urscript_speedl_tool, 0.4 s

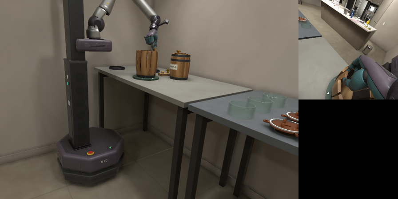R 37 47 1407, 20 97 -14, -48 -3 -88, 9, tips 15 30 124, 15 62 125, 7 46 62, -10 43 56, -22 41 51. Base. Camera 1073, 2 29 96, 100 -6 0

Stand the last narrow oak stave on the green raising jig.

speedl(in_tool([-0.003, -0.002, 0.005, 0.00, 0.00, 0.00]), a=5)
rq_move(255)
set_thumb([0.000, 0.000, 0.000])
set_index([0.000, 0.000, 0.000])
set_middle([0.000, 0.000, 0.000])
set_ring([0.000, 0.000, 0.000])
set_little([0.000, 0.000, 0.000])
set_base([0.000, 0.000, 0.000])
